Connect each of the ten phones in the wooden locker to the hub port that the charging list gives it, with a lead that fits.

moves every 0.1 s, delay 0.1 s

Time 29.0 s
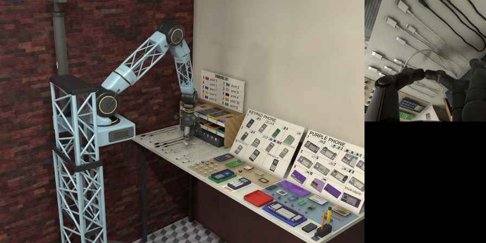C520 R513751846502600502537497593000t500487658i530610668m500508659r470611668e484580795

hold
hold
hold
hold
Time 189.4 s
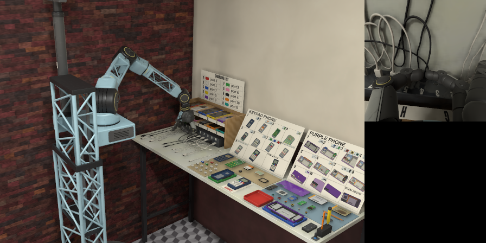C520 R513763900514598510431502572003t500484657i530623658m500511660r470624658e413628864

Rt500502500i500502498m500501500r500501499
Rt500502501
Rt500501501i500503497
Ri500504496
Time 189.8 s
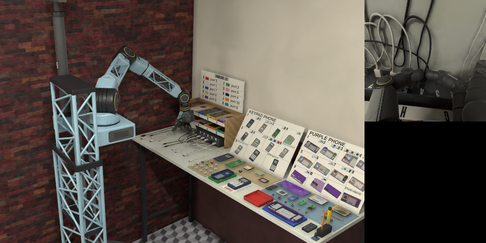C520 R513763900514598510431502572002t500485658i530622660m500511659r470624657e413628864

Ri500504496
Ri500503497
R501500501i500503497
R502500502499500500500
R502499503i500503497
R503498505
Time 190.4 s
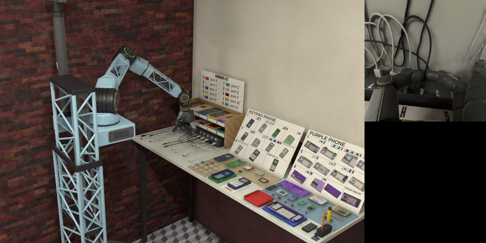C520 R513763900514599509431503572002t500486658i530620662m500512660r470624657e413629864

R504498506i500503497
R506499507i500503497
R506499507i500506494
R506500506
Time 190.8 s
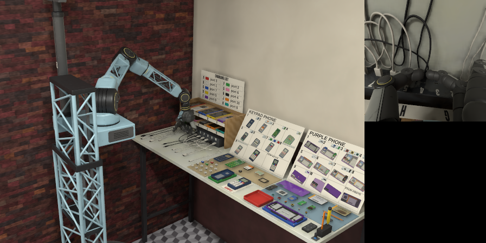C520 R514762901514599509431503572003t500485658i530617663m500512660r470625657e413630864

R506499507
R507499508
R501501501500500500500
hold
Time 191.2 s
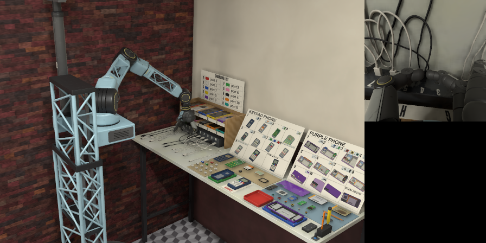C520 R514763901514599509431503573002t500486657i530619662m500512660r470625657e413630864

hold
R501500501t500500501
hold
hold
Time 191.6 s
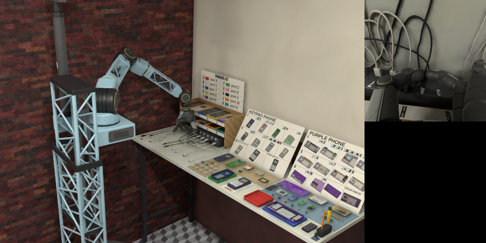C520 R514763901514599509431503573002t500486658i530619662m500512660r470625657e413630864

hold
R501499501t500498501m500502500
R499496499t500493501m500506500
R495492497501501500500t500488501m500509500
R486488491507507501500t500489501
R478487484514514502500t500495500
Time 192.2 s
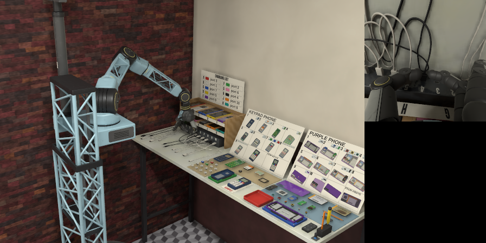C520 R512760900514598512434500575019t500477659i530619662m500519660r470625657e412626863

R472486481518521503500t500500499
R469486481518525503500
R467486483517528504500e486460484
R464486484516534506500e479466485
